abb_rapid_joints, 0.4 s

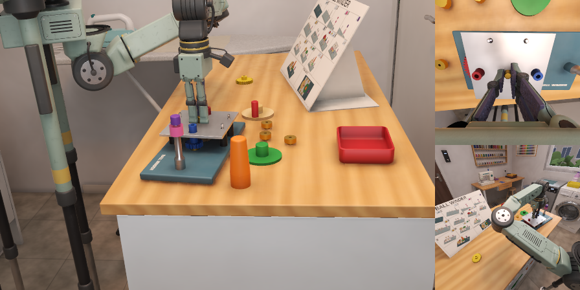R joints -3 109 73 111 65 98 -84, 454 -354 79, 0 0 -100, -48 -88 0, 12. Torso joints 594. Base. Camera 253 -1434 473, 20 90 -40, 97 -24 -6
MoveAbsJ [-3.1,109.5,72.9,111.5,65.3,97.8,-84.3], vmax, fine, tool0;
g_MoveTo 11.9;
Set_torso [593.7];
Set_base [0.0,0.0,0.0];

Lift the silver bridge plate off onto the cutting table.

MoveAbsJ [-3.0,110.4,71.9,110.4,64.2,98.8,-83.9], vmax, fine, tool0;
g_MoveTo 0.0;
